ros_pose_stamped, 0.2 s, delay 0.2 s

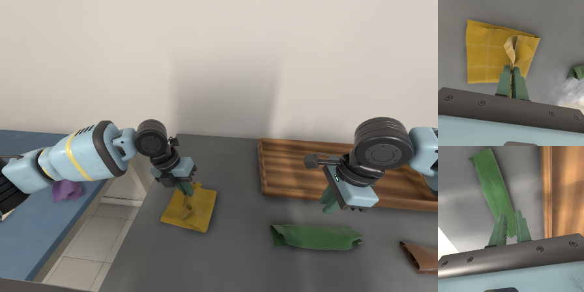R 420 -238 121, 0 1 -100, 100 1 0, 16. L 444 139 75, -5 -31 -95, -10 -94 32, 5. Base. Head 7 41. Camera 170 10 514, 74 9 -66, 12 -99 0
right_pose: {position: {x: 0.4198, y: -0.2376, z: 0.1209}, orientation: {x: -0.705, y: -0.709, z: -0.003, w: 0.006}}
right_gripper: {position: 0.0159}
left_pose: {position: {x: 0.4436, y: 0.1385, z: 0.0749}, orientation: {x: 0.986, y: -0.053, z: -0.015, w: 0.159}}
left_gripper: {position: 0.0048}
base: {forward: 0.0000, left: 0.0000, turn_left: 0.000}
head: {pan: 0.121, tilt: 0.722}

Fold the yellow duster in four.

right_pose: {position: {x: 0.4198, y: -0.2375, z: 0.1208}, orientation: {x: -0.705, y: -0.709, z: -0.002, w: 0.006}}
left_pose: {position: {x: 0.4471, y: 0.1720, z: 0.0447}, orientation: {x: 0.977, y: -0.053, z: -0.017, w: 0.206}}
left_gripper: {position: 0.0049}
base: {forward: 0.0000, left: 0.0001, turn_left: 0.000}
